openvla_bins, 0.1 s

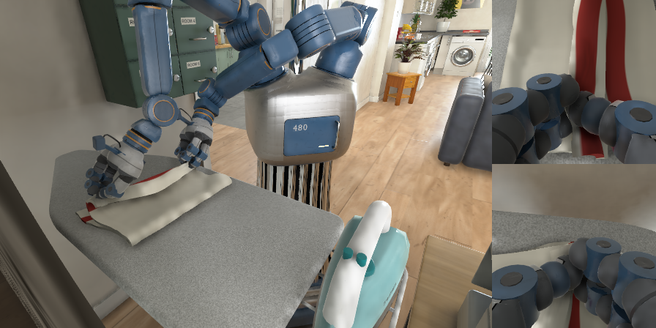R -314 59 585, -54 83 -12, -76 -43 49, 0, tips 0 -6 111, 16 6 113, -17 10 115. L -159 -14 718, -29 89 -35, -76 1 64, 0, tips 0 8 111, 16 -6 113, -16 -11 115. Camera 1254, -4 -89 -46

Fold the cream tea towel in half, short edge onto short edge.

128 129 128 128 128 128 0 128 128 128 128 128 128 128 128 128 126 129 130 128 128 128 0 128 128 128 128 128 128 128 128 128
